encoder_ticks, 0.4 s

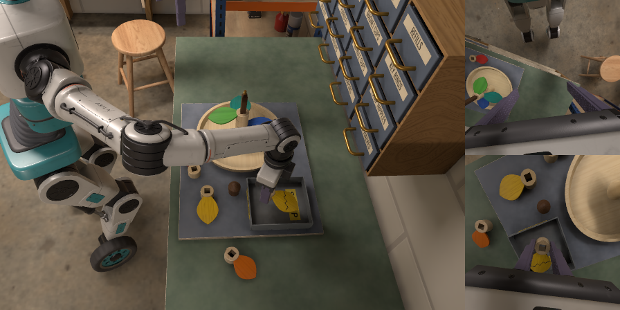R joints -53 108 33 72 -73 73 -129, 427 -594 871, 0 0 -100, 86 51 0, 36. L joints 121 4 -95 73 -60 97 -111, 440 -28 1103, 0 0 -100, 0 100 0, 128. Torso joints 336. Camera 37 -935 1762, 34 46 -82, 84 -54 5
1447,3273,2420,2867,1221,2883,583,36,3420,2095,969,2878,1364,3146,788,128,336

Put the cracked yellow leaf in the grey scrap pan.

1435,3298,2356,2862,1267,2818,571,24,3420,2096,969,2878,1364,3146,788,128,336
